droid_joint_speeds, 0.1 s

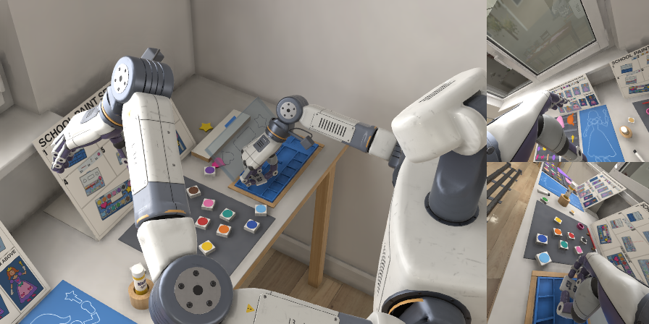R joints -5 44 18 85 75 -75 -60, 441 -489 31, 0 0 -100, 75 66 0, 16, tips 17 25 107, 17 67 108, 6 45 64, -10 42 58, -22 41 52. L joints 109 9 -73 70 69 -97 57, 625 -10 518, 0 0 -100, -100 0 0, 96, tips 15 12 123, 21 -106 124, 4 -106 125, -13 -107 122, -28 -104 102. Torso joints 659. Base. Camera 204 746 1310, 16 -70 -69, -98 -21 -1

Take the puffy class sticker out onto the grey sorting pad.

[0.15, 0.11, -0.01, -0.06, 0.05, -0.12, 0.05, 0.99, 0.000, 0.010, 0.000, 0.000, 0.000, 0.000, 0.000, 0.000, -0.011, 0.008, 0.002, -0.014, 0.000, 0.000, 0.000, 0.00, 0.00, 0.00, 0.00, 0.00, 0.00, 0.00, 0.00, 0.000, 0.000, 0.000, 0.000, 0.000, 0.000, 0.000, 0.000, 0.000, 0.000, 0.000, 0.000, 0.000, 0.000, 0.000, 0.000, 0.000, 0.000, 0.00]
